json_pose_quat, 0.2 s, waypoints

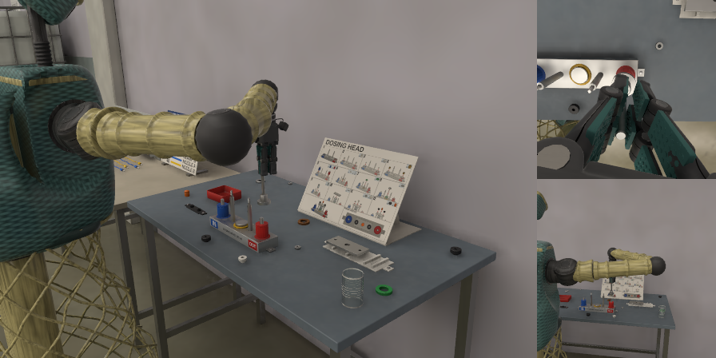R 529 -428 257, 0 -1 -100, -33 -94 1, 9. Base. Camera -377 -1515 668, 61 73 -30, 76 -65 -4
{"arm": {"position": [0.529, -0.428, 0.257], "rotation": [0.003, 0.986, -0.166, -0.002], "gripper": 0.009}, "base": [0.000, 0.000, 0.000]}

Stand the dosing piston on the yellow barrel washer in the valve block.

{"arm": {"position": [0.528, -0.381, 0.276], "rotation": [0.000, 0.992, -0.129, -0.006], "gripper": 0.006}}
